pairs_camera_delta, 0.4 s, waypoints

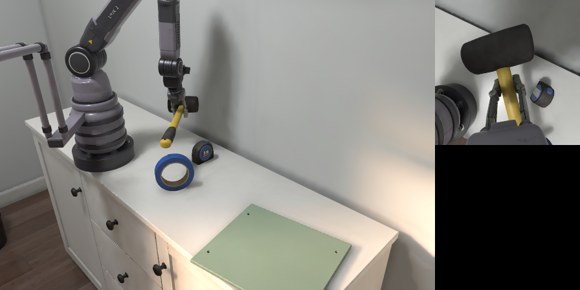R -124 -108 1278, 7 61 79, 99 2 -10, 22. Camera 644, -3 -88 -47

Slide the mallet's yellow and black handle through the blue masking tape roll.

position x=-19 y=+63 z=+63 rotation rx=-0.5 ry=-8.3 rz=-4.6 grip=-21
